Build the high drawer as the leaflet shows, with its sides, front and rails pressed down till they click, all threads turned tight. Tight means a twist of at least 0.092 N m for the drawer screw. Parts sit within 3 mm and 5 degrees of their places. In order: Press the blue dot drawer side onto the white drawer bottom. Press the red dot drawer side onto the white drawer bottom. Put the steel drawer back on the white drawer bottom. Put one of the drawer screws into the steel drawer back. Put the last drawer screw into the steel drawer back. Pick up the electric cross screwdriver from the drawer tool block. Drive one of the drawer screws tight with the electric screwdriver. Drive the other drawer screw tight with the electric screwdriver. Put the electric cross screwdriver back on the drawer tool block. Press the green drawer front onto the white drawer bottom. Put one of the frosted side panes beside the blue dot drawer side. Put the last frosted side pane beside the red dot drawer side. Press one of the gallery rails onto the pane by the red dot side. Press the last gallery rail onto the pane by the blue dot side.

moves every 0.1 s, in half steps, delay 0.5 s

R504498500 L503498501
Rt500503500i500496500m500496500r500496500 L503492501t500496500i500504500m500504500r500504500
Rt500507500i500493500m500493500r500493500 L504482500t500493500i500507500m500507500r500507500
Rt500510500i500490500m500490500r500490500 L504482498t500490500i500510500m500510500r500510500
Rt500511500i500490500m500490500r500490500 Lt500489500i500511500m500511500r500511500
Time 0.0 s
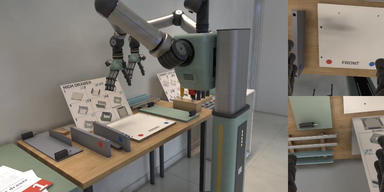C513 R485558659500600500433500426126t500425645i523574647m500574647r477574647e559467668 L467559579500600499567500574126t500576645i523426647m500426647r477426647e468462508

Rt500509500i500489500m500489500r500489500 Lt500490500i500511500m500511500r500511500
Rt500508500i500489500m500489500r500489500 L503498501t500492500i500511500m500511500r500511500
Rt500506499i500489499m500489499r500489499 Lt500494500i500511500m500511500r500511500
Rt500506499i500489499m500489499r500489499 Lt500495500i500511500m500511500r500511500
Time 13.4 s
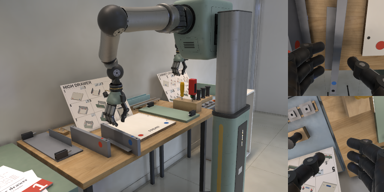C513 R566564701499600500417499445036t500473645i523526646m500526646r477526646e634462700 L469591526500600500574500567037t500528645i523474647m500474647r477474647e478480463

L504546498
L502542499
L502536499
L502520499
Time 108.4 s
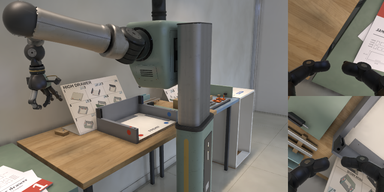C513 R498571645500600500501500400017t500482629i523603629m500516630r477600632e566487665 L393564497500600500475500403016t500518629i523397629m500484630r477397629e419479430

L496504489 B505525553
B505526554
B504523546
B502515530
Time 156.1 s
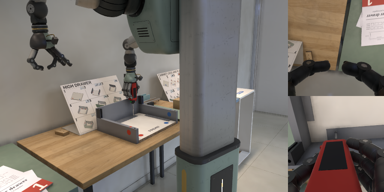C513 R480584623500600500435500424036t500472644i523525646m500526646r477520646e538477591 L401524498500600500437500422016t500518629i523397629m500484630r477397629e397439426

hold
hold
hold
Ri500485496r500492497
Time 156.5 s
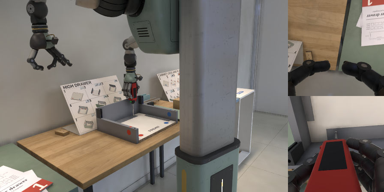C513 R480584623500600500435500424036t500472644i523525646m500526646r477520646e538477591 L401524498500600500437500422016t500518629i523397629m500484630r477397629e397439426

Rm500481494r500496499
Rm500480494r500499500
R505506496
R505506496500504500500
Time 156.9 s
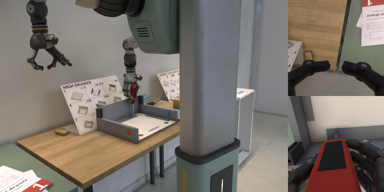C513 R480584623501600500435500424036t500473644i523525646m500526646r477515645e538477591 L401524498500600500437500422016t500518629i523397629m500484630r477397629e397439426

R505504496500500500500
R505502496500496500500
R506500498500494500500
R506498498500496500500
R506496498500498500500i500483495m500479493r500501500
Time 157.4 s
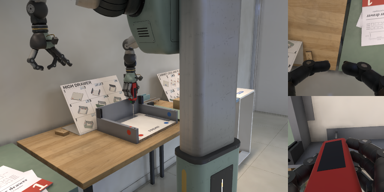C513 R480584623501600500436501423036t500473644i523524646m500527646r477513644e538477591 L401524498500600500437500422016t500518629i523397629m500484630r477397629e397439426

R504492499
R504488499
R502484499
R502484499
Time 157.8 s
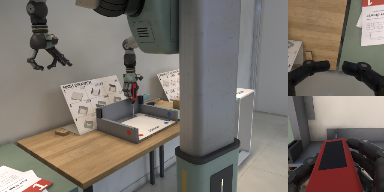C513 R480584623501600500440501420036t500474644i523526647m500527646r477513644e538477592 L401524498500600500437500422016t500518629i523397629m500484630r477397629e397439426

hold
hold
hold
hold
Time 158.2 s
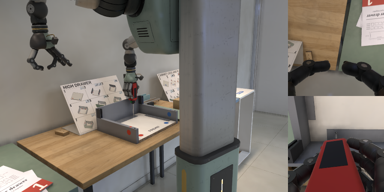C513 R481583623501600500441501419036t500474644i523526647m500527646r477513644e539476592 L401524499500600500437500422016t500518629i523397629m500484630r477397629e397439426

Ri500481494m500478493r500502501
R496486488
R480468470501502502500
R463464450501504502500
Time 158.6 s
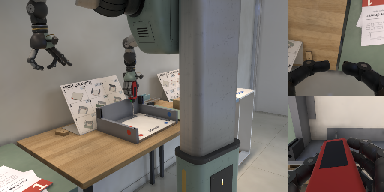C513 R480582623501600500441501420036t500474644i523526647m500527646r477513644e539476592 L401524498500600500437500422016t500518629i523397629m500484630r477397629e397439426

R448478431500506500500
R439492421500506500500
R437498420500506500500
R441498424
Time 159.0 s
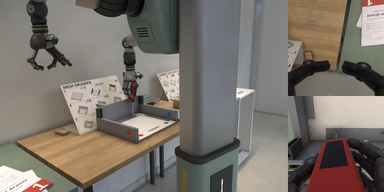C513 R478580620501600500440501420036t500474644i523526647m500527646r477513644e539474592 L401524499500600500437500422016t500518629i523397629m500484630r477397629e397439426

R445498426498504501500
R457496442498504501500
R479496468
R493496488500502500500
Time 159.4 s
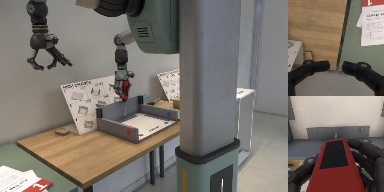C513 R465577605500600501437501423036t500474644i523526647m500527646r477513644e530475588 L401524498500600500437500422016t500518629i523397629m500484630r477397629e397439426

R502496496
hold
hold
Rr500503501
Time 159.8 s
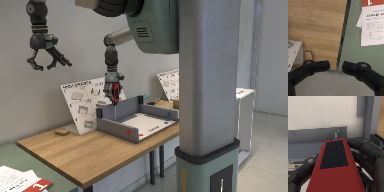C513 R455578593500600500435500424036t500474644i523526647m500527646r477513645e522476582 L401524498500600500437500422016t500518629i523397629m500484630r477397629e397439426

R503502500
R501510502
R501514502498500501500
R503514500
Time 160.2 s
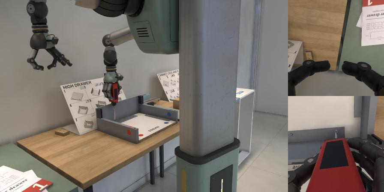C513 R455578593500600500434500425036t500474644i523526647m500527646r477513644e522476582 L401524499500600500437500422016t500518629i523397629m500484630r477397629e397439426

R504508499
R503500498
hold
hold
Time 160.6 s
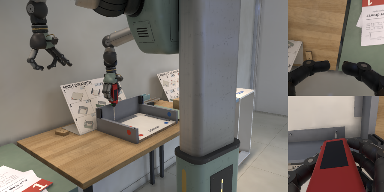C513 R454580593500600500434500425036t500474644i523526647m500527646r477513645e521478581 L401524498500600500437500422016t500518629i523397629m500484630r477397629e397439426

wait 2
R504504499
R504510499i500481493m500477492r500504502
R504514499
R506516498
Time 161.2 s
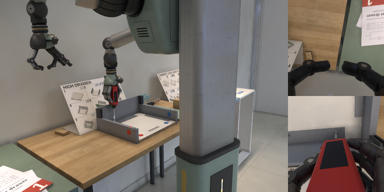C513 R454581593500600499434499425036t500474644i523526647m500527646r477513645e521479580 L401524498500600500437500422016t500518629i523397629m500484630r477397629e397439426

R506512498
R506510498
hold
hold
R508506497
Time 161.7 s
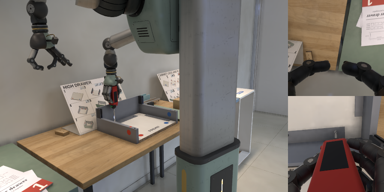C513 R454582593500600500434499425036t500474644i523526646m500527646r477514645e520479579 L402524498500600501437500422016t500518629i523397629m500484630r477397629e397439426

R508506497
hold
R506506498
R506508498
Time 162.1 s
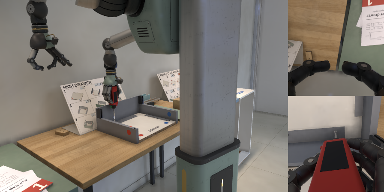C513 R454582593500600499434499425036t500474644i523526646m500527646r477514645e520480579 L401524498500600500437500422016t500518629i523397629m500484630r477397629e397439427

hold
hold
hold
hold
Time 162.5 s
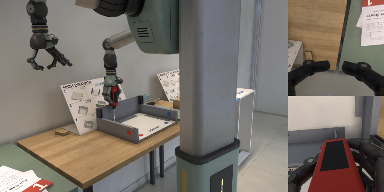C513 R454583593500600499434499425036t500474644i523526646m500527646r477514645e520480579 L401524498500600500437500422016t500518629i523397629m500484630r477397629e397439426

R506508498
hold
hold
hold
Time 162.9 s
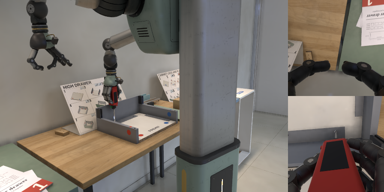C513 R454583593500600499434499425036t500474644i523526646m500527646r477514645e520480579 L401524498500600500437500422016t500518629i523397629m500484630r477397629e397439426

R508508497
hold
hold
R506508498
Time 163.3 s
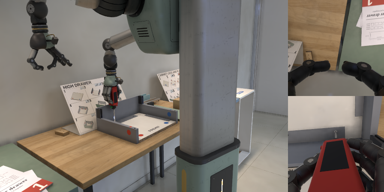C513 R454583593500600499434499425036t500474644i523526646m500527646r477514645e520480579 L401524498500600500437500422016t500518629i523397629m500484630r477397629e397439426

hold
hold
hold
R506508498
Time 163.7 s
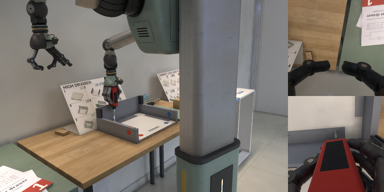C513 R454583593500600499434499425036t500474644i523526646m500527646r477514645e520480579 L401524498500600500437500422016t500518629i523397629m500484630r477397629e397439426

hold
hold
R508508497
hold
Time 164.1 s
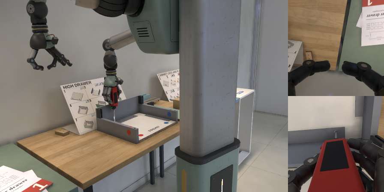C513 R454583593500600499434499425036t500474644i523526646m500527646r477514645e520480579 L401524498500600500437500422016t500518629i523397629m500484630r477397629e397439426

hold
R506508498
hold
hold
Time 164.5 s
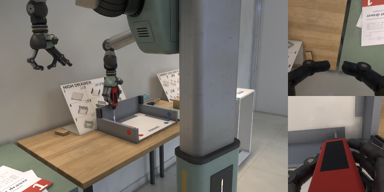C513 R454584593500600499434499425036t500474644i523526646m500527646r477514645e520480579 L401524498500600500437500422016t500518629i523397629m500484630r477397629e397439426

hold
R506508498
hold
hold
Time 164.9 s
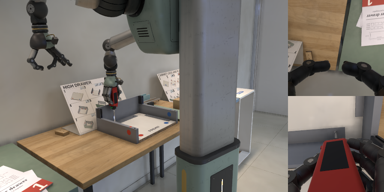C513 R454584593500600499434499425036t500474644i523526646m500527646r477514645e520480579 L401524498500600500437500422016t500518629i523397629m500484630r477397629e397439426

R508508497
hold
hold
R506508498
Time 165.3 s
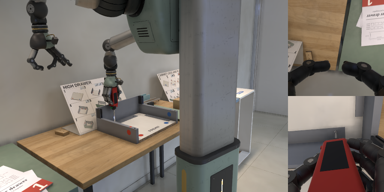C513 R454584593500600499434499425036t500474644i523526646m500527646r477514645e519481579 L401524498500600500437500422016t500518629i523397629m500484630r477397629e397439426

hold
hold
R506506498
hold
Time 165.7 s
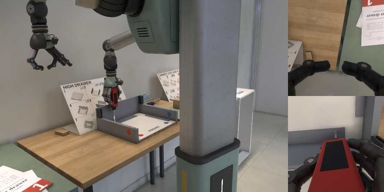C513 R454584593500600499435499424036t500474644i523526646m500527646r477514645e520481579 L401524498500600500437500422016t500518629i523397629m500484630r477397629e397439426

hold
Rt500524491i500482495m500476491r500500501
R506506498500502500500
R506504498500498500500
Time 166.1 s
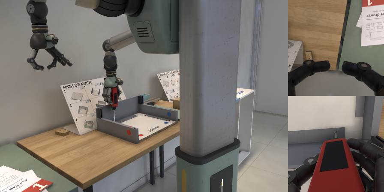C513 R454584593500600500435499424036t500474644i523525646m500527646r477515646e519481579 L401524498500600500437500422016t500518629i523397629m500484630r477397629e397439426

R506502498500496500500
R506500498500496500500
R506498498500498500500
R506496498500500500500
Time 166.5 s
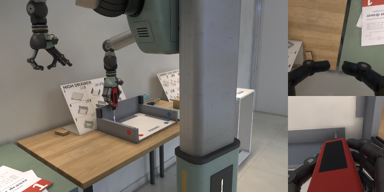C513 R454584593500600499436500423036t500474644i523525646m500527646r477516646e519481579 L401524498500600500437500422016t500518629i523397629m500484630r477397629e397439426

R504492499
R504488499
R504484499
hold
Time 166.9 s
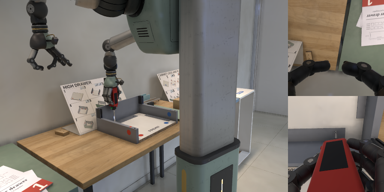C513 R454584593500600500440500420036t500474644i523526646m500527646r477515647e520480579 L401524498500600500437500422016t500518629i523397629m500484630r477397629e397439426

hold
hold
hold
hold
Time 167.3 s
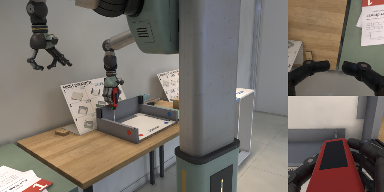C513 R454584593500600499440500420036t500474644i523526646m500527646r477515647e520480579 L401524498500600500437500422016t500518629i523397629m500484630r477397629e397439426

hold
hold
R503498498
hold
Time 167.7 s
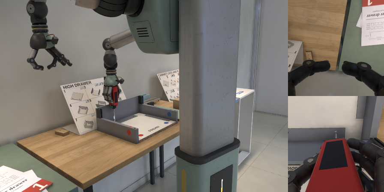C513 R454582593500600500439500420036t500474644i523526646m500527646r477515647e520479580 L401524498500600501437500422016t500518629i523397629m500484630r477397629e397439426

hold
R504496499
R504494499
R504458499
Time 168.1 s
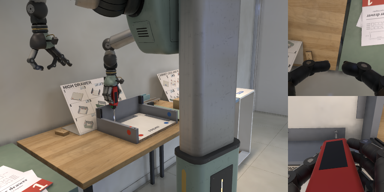C513 R454583593500600499439500420036t500474644i523526646m500527646r477515647e520479580 L401524498500600500437500422016t500518629i523397629m500484630r477397629e397439426

R504408499e507440520
R522394509e524422532
R548418521e540428537
R579452536499502498500e565450544 Le499496506
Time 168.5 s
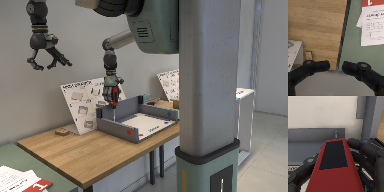C513 R454583593500600500439500420036t500474644i523526646m500527646r477515647e520479580 L401524498500600500437500422016t500518629i523397629m500484630r477397629e397439426

R602478549r500500499e584474549 Le499496506
R613496558497502500500e595490547
R614498559498504501500e600492540
R616498555e598494531 Le499498506
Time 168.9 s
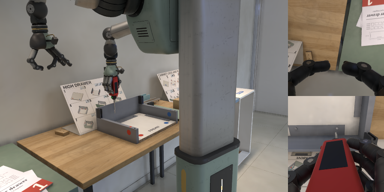C513 R458565595500600500439500420036t500474644i523526646m500527646r477515647e527465587 L401524498500600500437500422016t500518629i523397629m500484630r477397629e397439426

R611494552500502500500e591492522 Le499496506
R612496553e588494514 Le499498506
R612496556499504498500e584494509
R614498555e584496505
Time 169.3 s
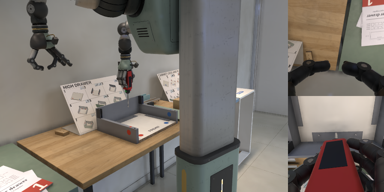C513 R481563607500600499438499422036t500474644i523526646m500527646r477514646e549461597 L401524499500600500437500422016t500518629i523397629m500484630r477397629e397439426

R612498556500502500500e583496501
R612496556500502500500e574496495
R612496553500504500500e566498491
R612496553
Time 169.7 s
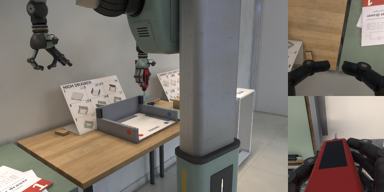C513 R506563619500600499436499423036t500474644i523526646m500527646r477514646e570459601 L401524498500600500437500422016t500518629i523397629m500484630r477397629e397439426

R611496555500502500500
R612498556500504497500
R614498555
R610496553500502500500
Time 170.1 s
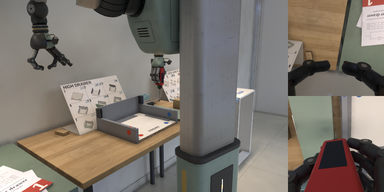C513 R530563631500600498435499424036t500474644i523526646m500527646r477514646e589458600 L402524499500600500437500422016t500518629i523397629m500484630r477397629e397439426

R612496553500504500500
R602498549
R594502545
R564502532500502500500
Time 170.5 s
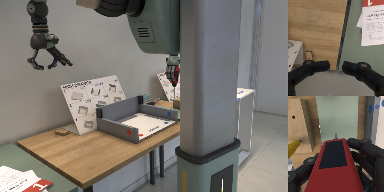C513 R554563644501600498433499426036t500474644i523526646m500527646r477514646e601459597 L402524499500600500437500422016t500518629i523397629m500484630r477397629e397439426

R535500516
R511496504
R502494496502500499500
hold
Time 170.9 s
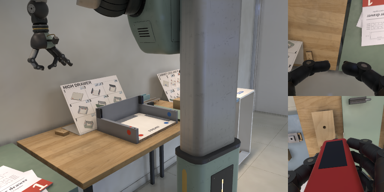C513 R577563655500600498432498427036t500474644i523526646m500527646r477514646e606461595 L402524499500600500437500422016t500518629i523397629m500484630r477397629e397439426

hold
R500496497
hold
R498496497
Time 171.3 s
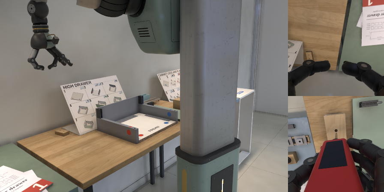C513 R582564657500600498431499427036t500474644i523526646m500527646r477514646e606461595 L402524499500600500437500422016t500518629i523397629m500484630r477397629e397439426

R496494495
hold
hold
hold
R499514496502500499500
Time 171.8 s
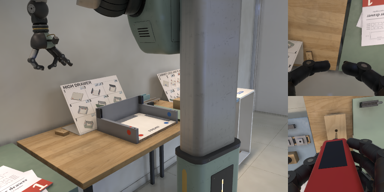C513 R582564657501600498431499428036t500474644i523526646m500527646r477514646e606461595 L402524499500600500437500422016t500518629i523397629m500484630r477397629e397439426

R498530494503498498500i500481494m500477492r500502501
R498532494
R499524496
R499520496
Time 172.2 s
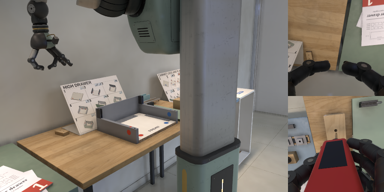C513 R581564657501600498431499428036t500474644i523526646m500527646r477514646e606461595 L402524499500600500437500422016t500518629i523397629m500484630r477397629e397439426

R499520496
R499532496r500501500e479514508
R500544497
R504560495t500526489i500484496m500483496r500492495
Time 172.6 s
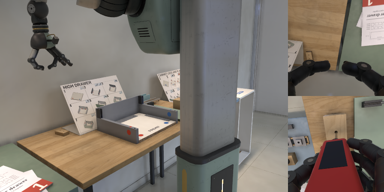C513 R581571657502600499432500427036t500474644i523526646m500527646r477515646e605464595 L402524499500600500437500422016t500518629i523397629m500484630r477397629e397439426

R500550500
R500534497
R502518496i500482495m500481495r500497499
hold
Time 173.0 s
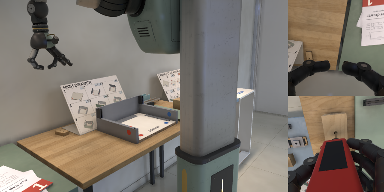C513 R581578656502600499432501427036t500474644i523526646m500527646r477515646e602467596 L402524498500600500437500422016t500518629i523397629m500484630r477397629e397439426

hold
R500498497
hold
Rt500519493i500486496m500485496r500498499
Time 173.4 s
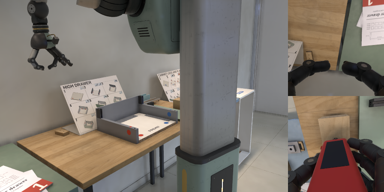C513 R581587657502600499432500427036t500474644i523526647m500528646r477512644e599473597 L402524499500600500437500422016t500518629i523397629m500484630r477397629e397439426

R500498497t500507498i500495499m500495499r500499500
Rt500499500i500501500m500501500r500501500
hold
Rt500499500i500501500m500501500r500501500
